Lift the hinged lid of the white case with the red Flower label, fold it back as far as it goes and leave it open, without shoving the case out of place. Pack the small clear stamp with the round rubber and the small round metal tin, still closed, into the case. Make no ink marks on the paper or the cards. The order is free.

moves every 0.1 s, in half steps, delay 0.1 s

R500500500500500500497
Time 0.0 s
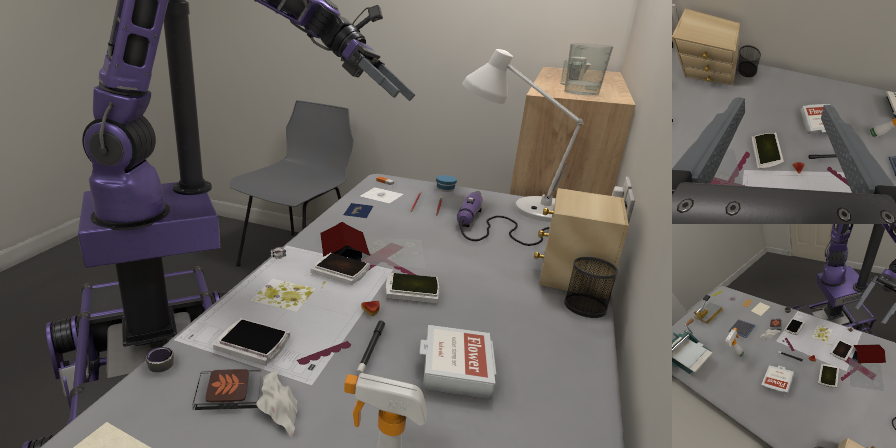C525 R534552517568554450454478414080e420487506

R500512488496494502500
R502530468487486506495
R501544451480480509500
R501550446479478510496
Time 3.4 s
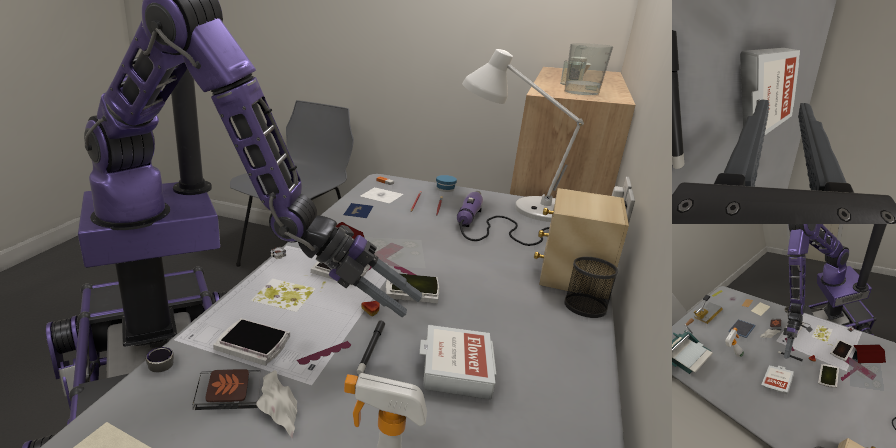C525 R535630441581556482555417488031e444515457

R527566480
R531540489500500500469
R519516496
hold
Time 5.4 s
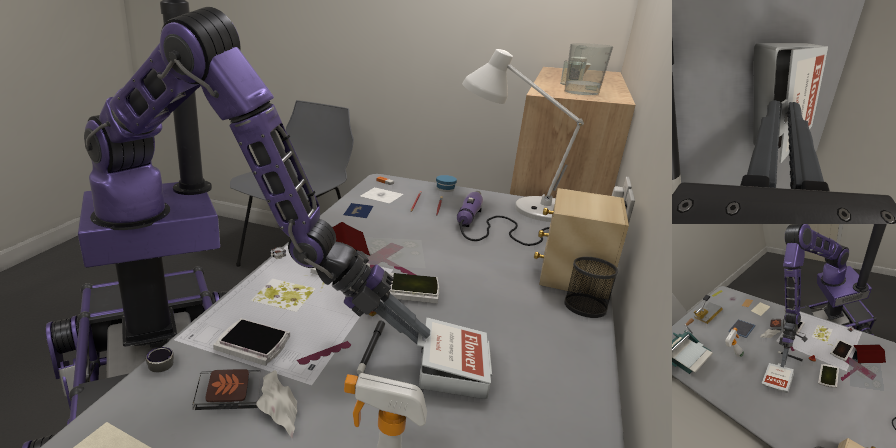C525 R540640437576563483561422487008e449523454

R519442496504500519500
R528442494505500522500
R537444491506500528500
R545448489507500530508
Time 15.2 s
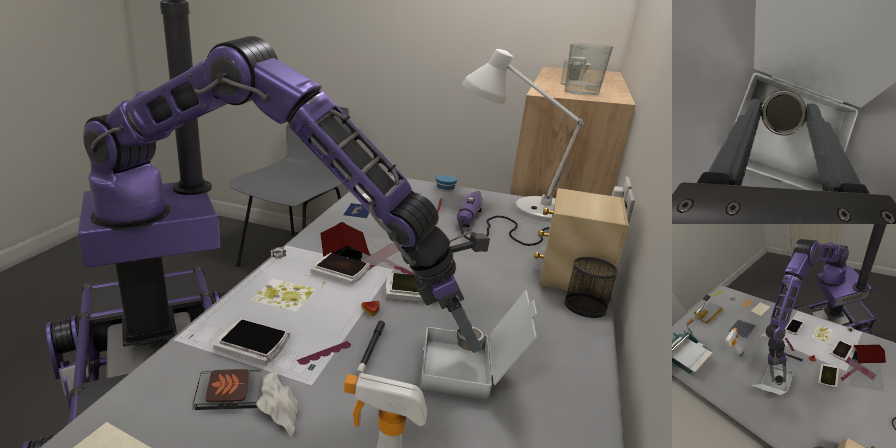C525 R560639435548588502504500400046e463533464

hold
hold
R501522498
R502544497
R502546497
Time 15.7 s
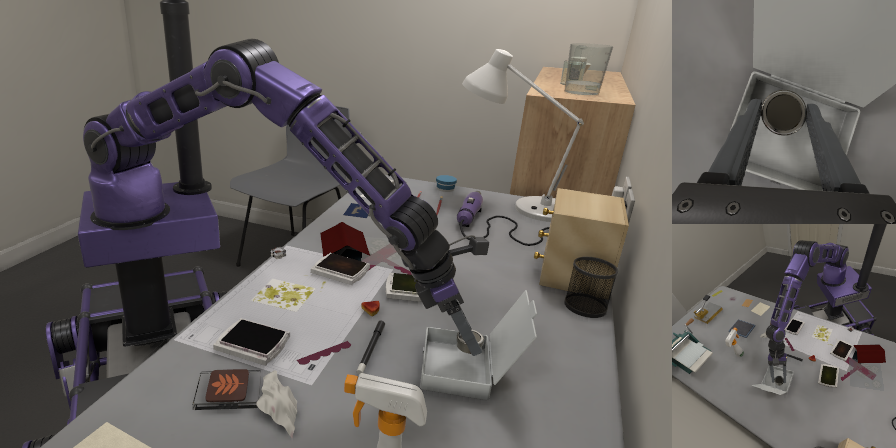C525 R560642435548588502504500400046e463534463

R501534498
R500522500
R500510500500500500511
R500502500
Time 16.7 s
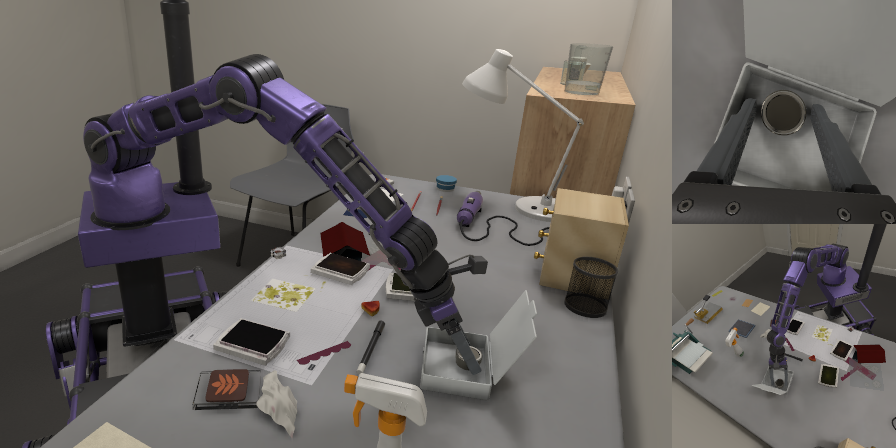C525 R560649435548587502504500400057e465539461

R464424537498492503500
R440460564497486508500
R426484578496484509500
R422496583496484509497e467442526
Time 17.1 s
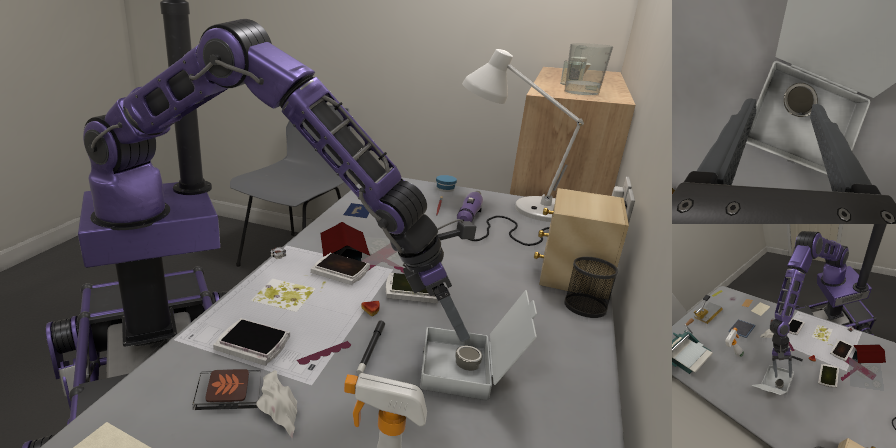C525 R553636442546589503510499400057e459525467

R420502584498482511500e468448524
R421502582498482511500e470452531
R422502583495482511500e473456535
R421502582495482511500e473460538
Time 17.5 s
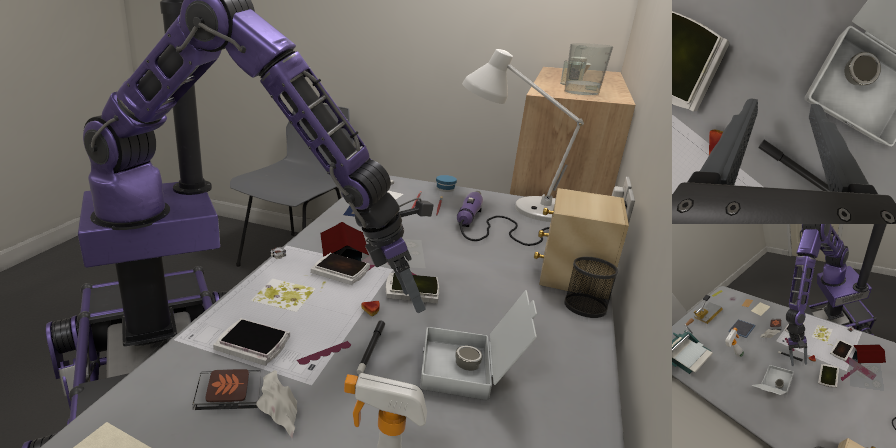C525 R536635460539592507522497403054e452513473

R420502584498484511500
R421502582498484511497
R421502582495482511500
R422502580496482509500
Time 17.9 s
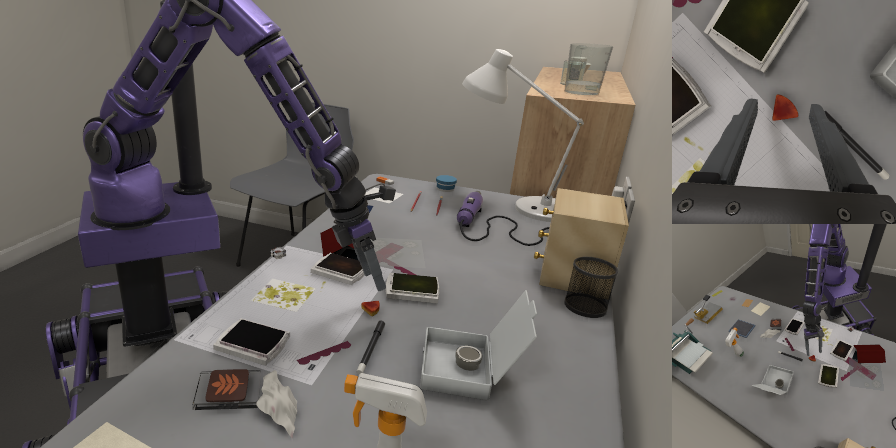C525 R518635478531595508535497406051e446504481

R421502582498482511500
R421500582498484511500
R420502584495484511500
R419502581495484511500
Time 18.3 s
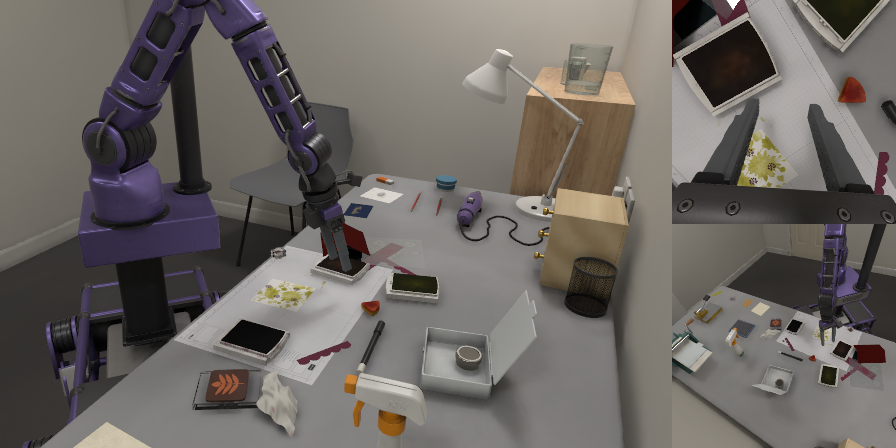C525 R501635496523597509547497412051e441498492

R421502582498482511500
R421502582498482511497
R422504580496484509500
R423512579496486509500
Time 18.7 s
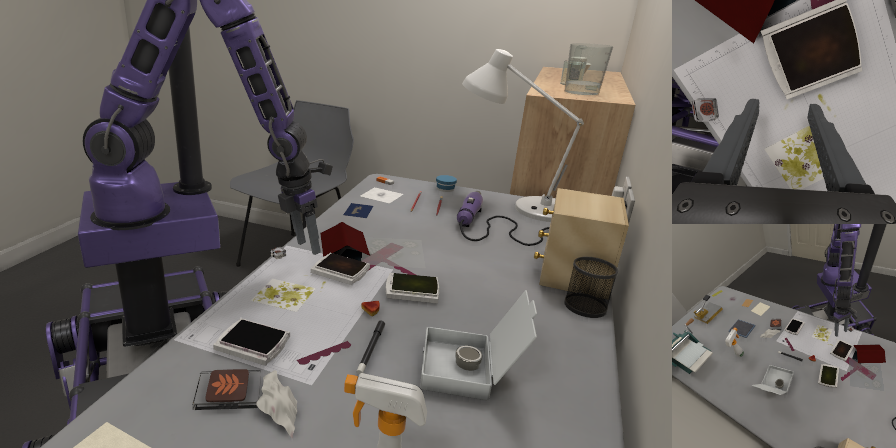C525 R484636514515598509558498419051e435494504

R434528569498490506500
R448540555500494504500
R472528529
R491510511
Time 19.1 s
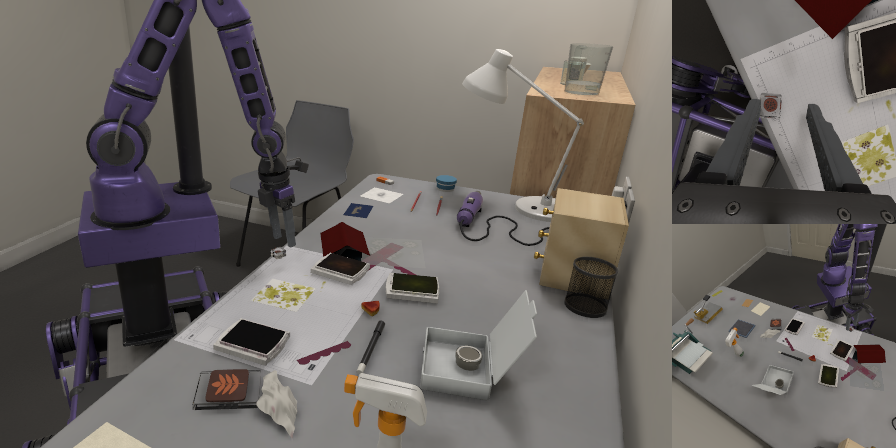C525 R469641529510599508564499424048e435495515

R499502502
hold
hold
hold
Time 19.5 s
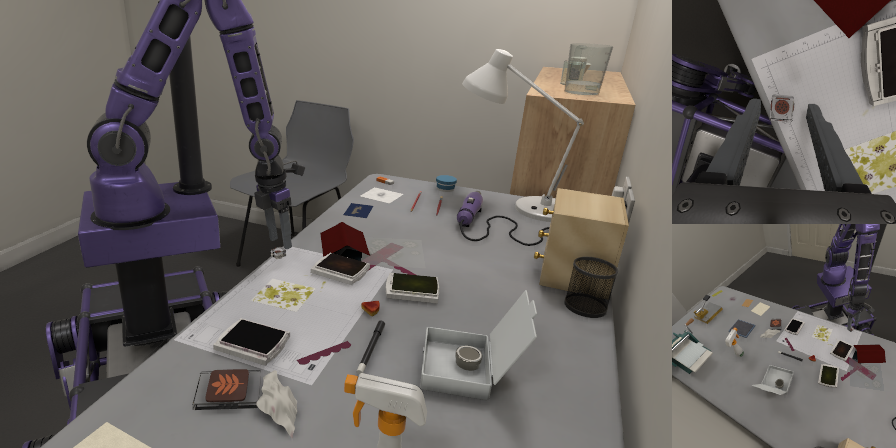C525 R468643530509599508565500424048e436495516

hold
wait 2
Re502500489
hold
R498506499499498502500
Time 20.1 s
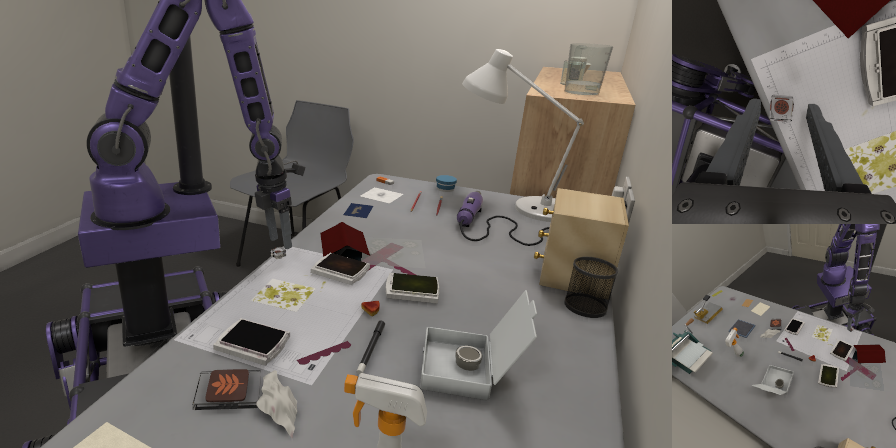C525 R468643530509599508565500424048e437495515

R491520496494498506500
R487532494493498507500
R492532497
R498526499
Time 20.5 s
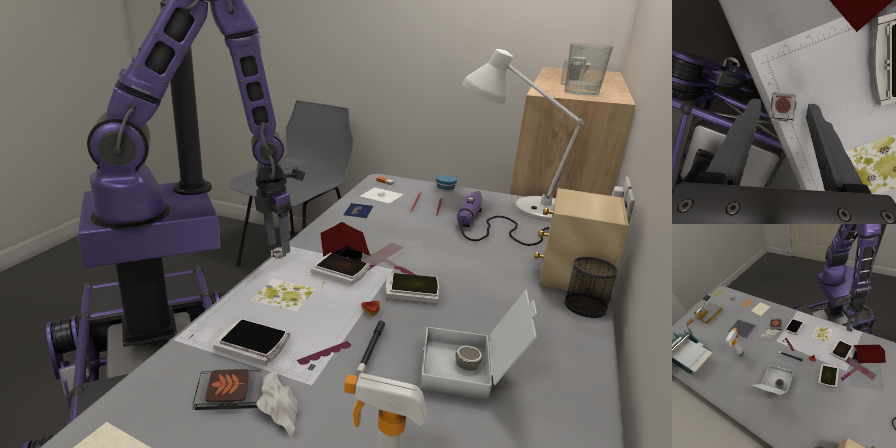C525 R467646530506600505566500425048e440498518

R500516500
hold
R500498500
hold
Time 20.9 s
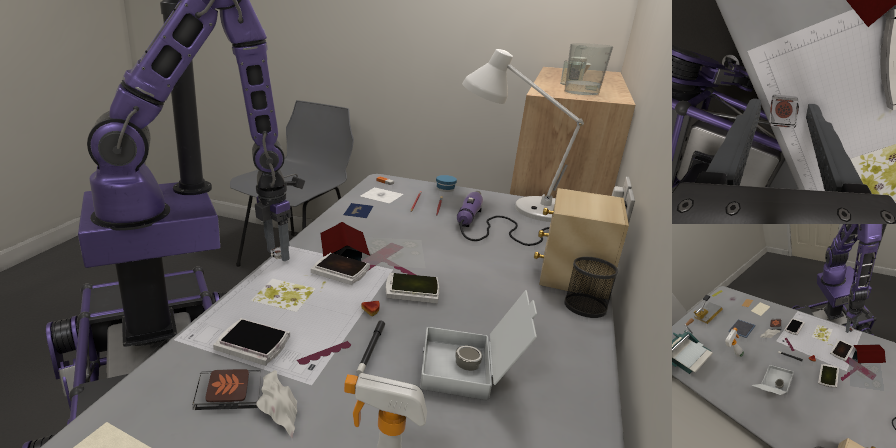C525 R466650529506600504566500425048e444501519

hold
hold
hold
R500496500500500500460e500498488
R500482500500500500460e486488484
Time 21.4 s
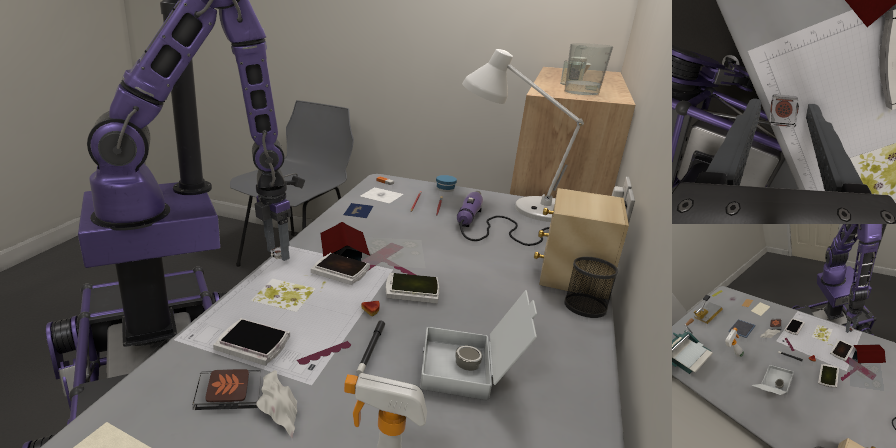C525 R466650529506600504566500425047e444500519

R501470498500500500460e471478486
R500466500
R500466500
R497470501
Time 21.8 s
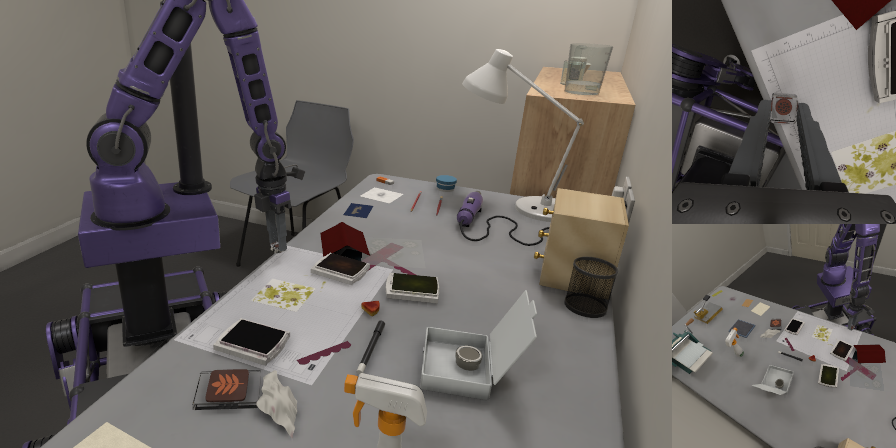C525 R467644529506600504566500425026e439497516

R498478499
hold
hold
R504498498500502500500
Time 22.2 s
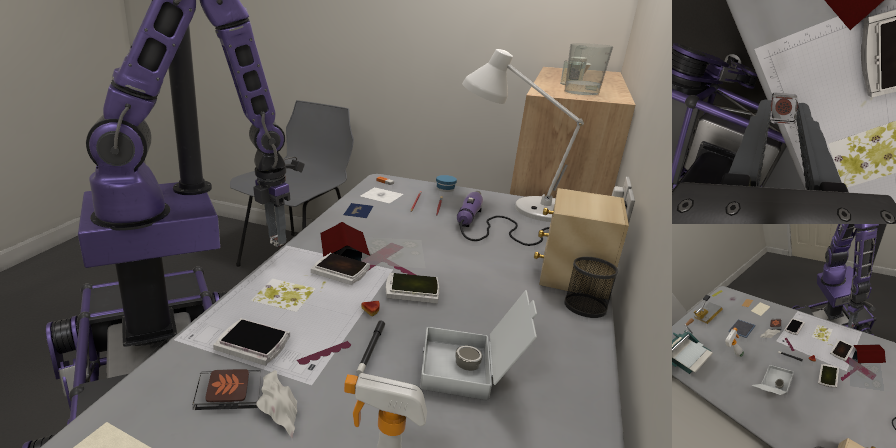C525 R466640529505600505566500425026e434494514

R521484475500506500500
R543472449500510500500
R558478428500514500500
R567490419500518500500
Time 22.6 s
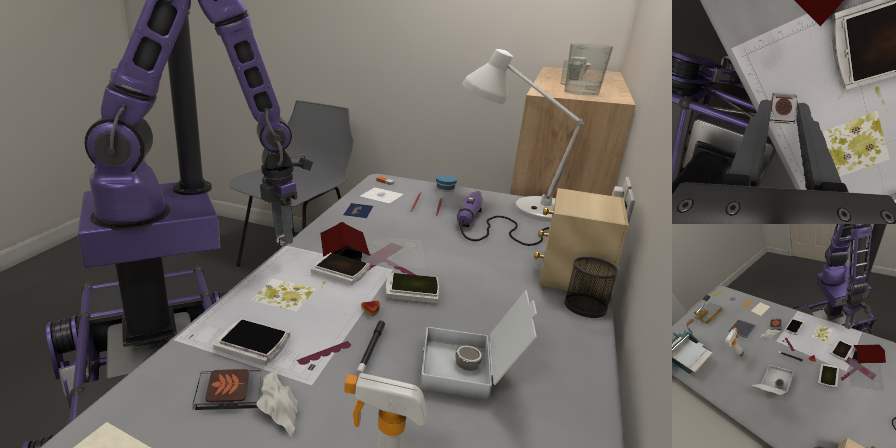C525 R473636522506600504562500421026e432493510

R571498412500518500500
R572498411500518500500
R572498411498518499500
R571498412498518499500
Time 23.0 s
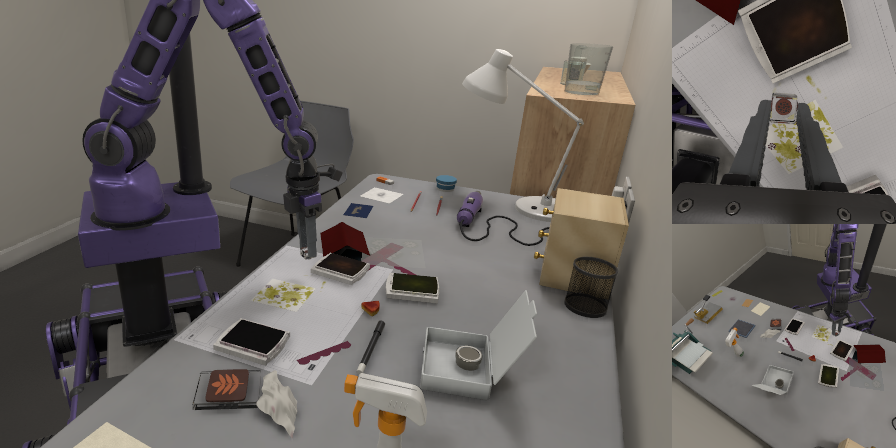C525 R488635503506600504550501414026e438495500

R571498412498518499500
R571498412500518500500
R571498412500518500500
R572498411500518500500
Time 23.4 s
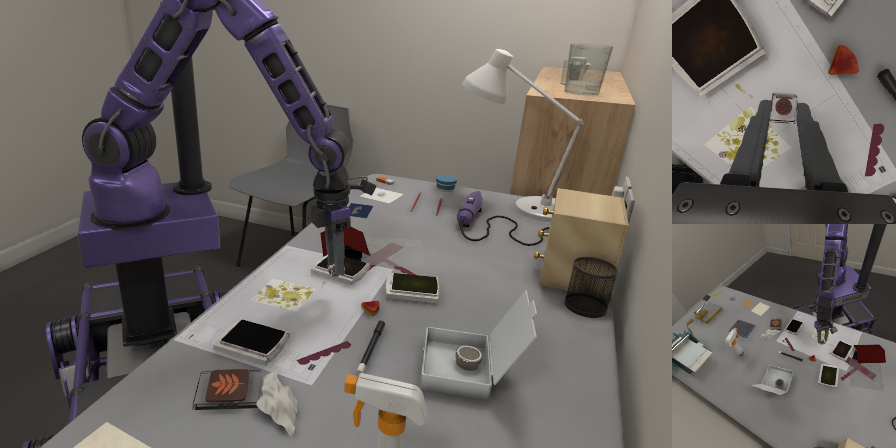C525 R503635484506600503538501408026e445501493

R570498414498518499500
R570498414498518499500
R570498414498518499500
R571498412501518498500
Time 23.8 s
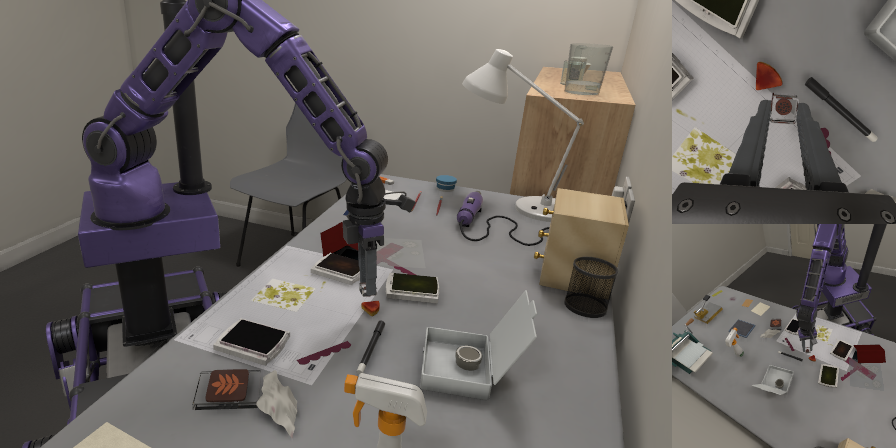C525 R518635465506600502525500403026e453509486

R571498412501518498500
R571498412498518499500e534560458
R571498412498516499500e535568456
R570500414498516499500
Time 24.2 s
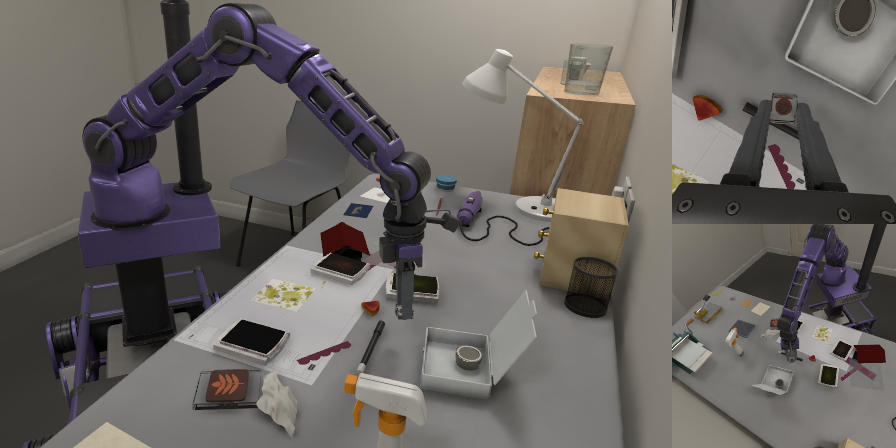C525 R534634446506600501512500401026e461521477

R565510421499512497500
R556518432499508497500
R532514459
R513502487
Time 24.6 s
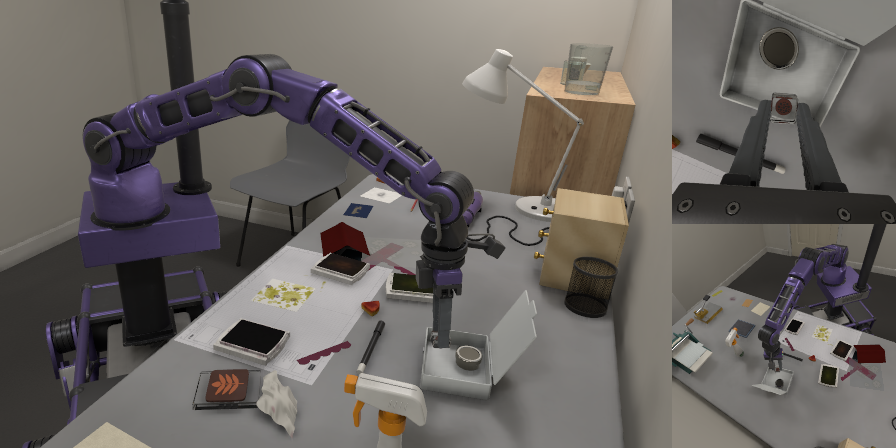C525 R546637430507600501504500400026e469539469

hold
hold
R503526499
R503548499
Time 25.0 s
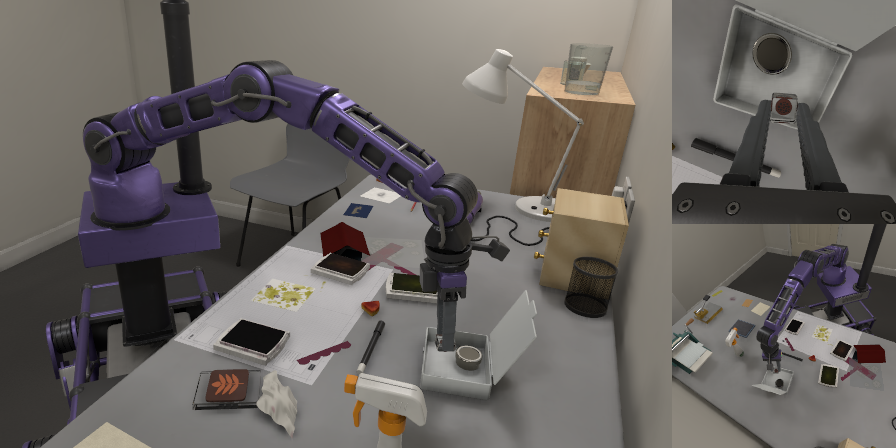C525 R547637429507600500504500400026e469541468

R501554498
R500536500
R500524500
R502510501500500500511
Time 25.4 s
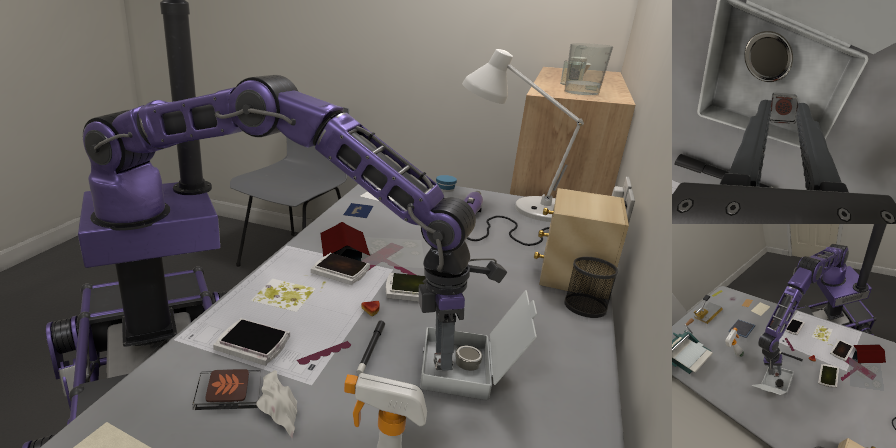C525 R547647429507600500504500400026e471547467

R500504500
hold
R500500500
hold
hold
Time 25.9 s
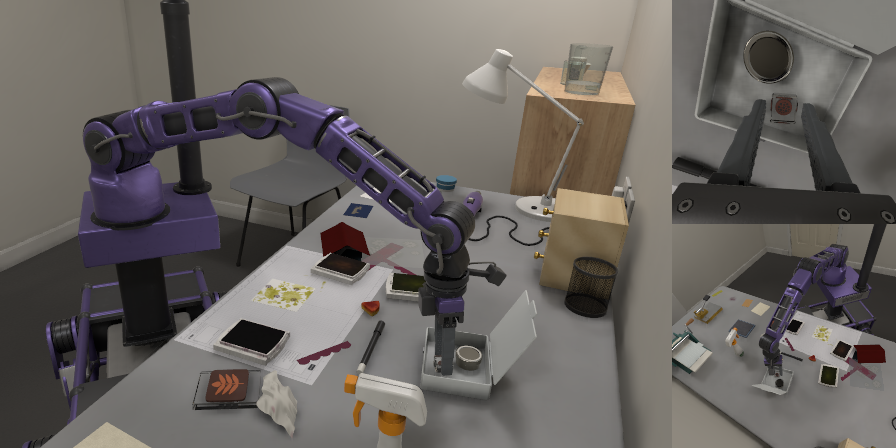C525 R547648429507600500504500400037e471548467

R500464500
R497430501500500500506
R487410501
R477412502500500500515
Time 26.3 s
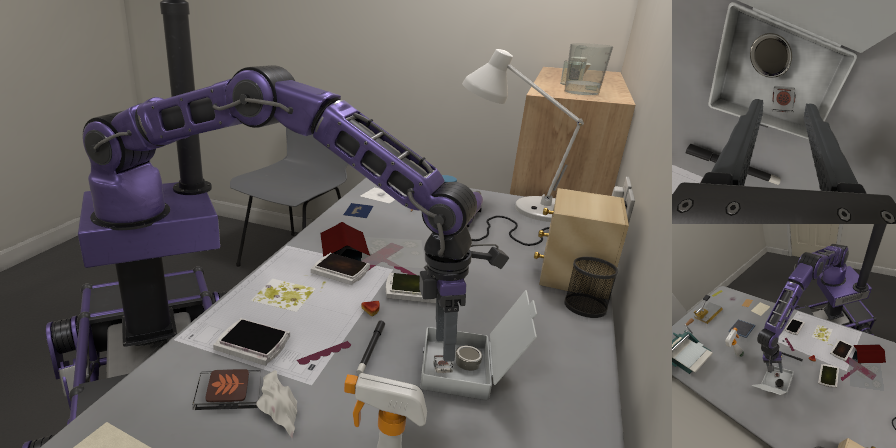C525 R547638429507600500504500400043e470543468

R460416503
R446426506502500501513
R442436505
R449450505
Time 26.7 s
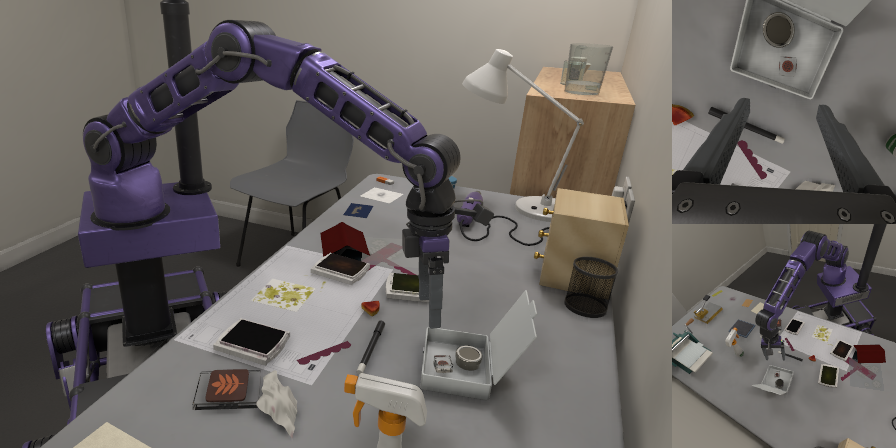C525 R537621430508600500504500400070e462527470

R470472502
R492490502499500502500
hold
hold
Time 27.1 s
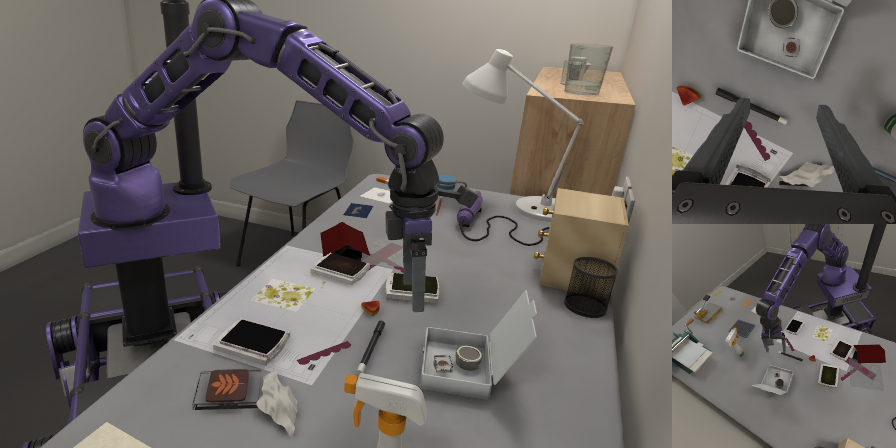C525 R532615431507600500504500400070e457518472

hold
hold
R500500500
hold
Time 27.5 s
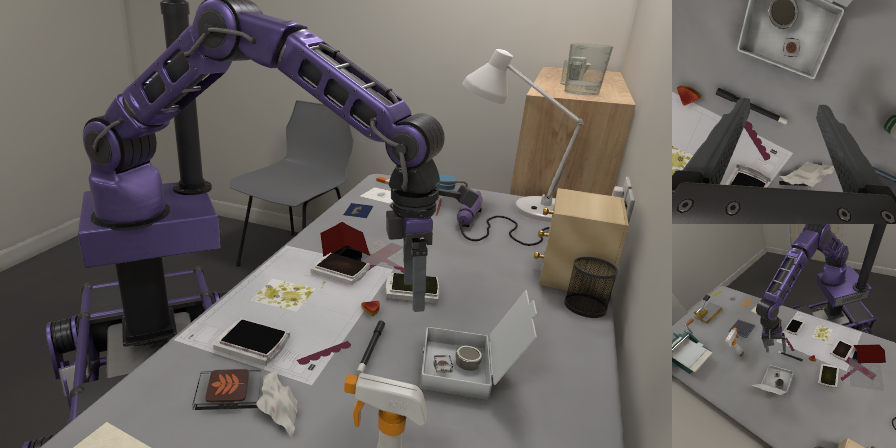C525 R532615431507600500504500400070e457519472

hold
hold
hold
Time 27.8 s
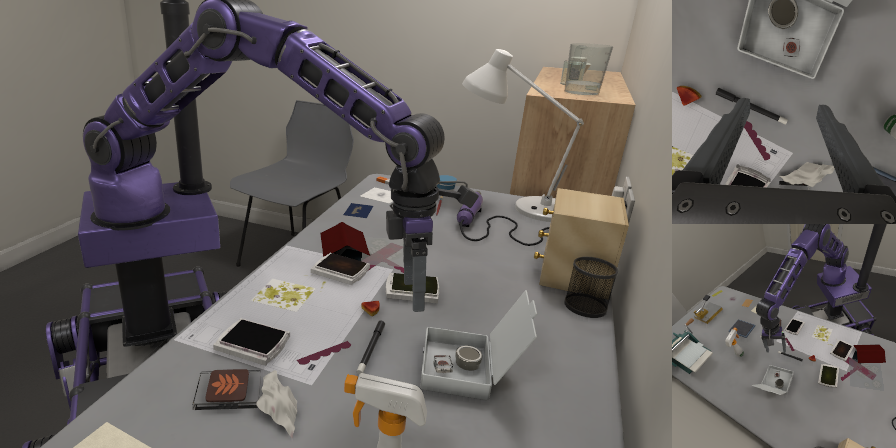C525 R532615431507600500504500400070e457519472

hold
hold
hold
hold
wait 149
done
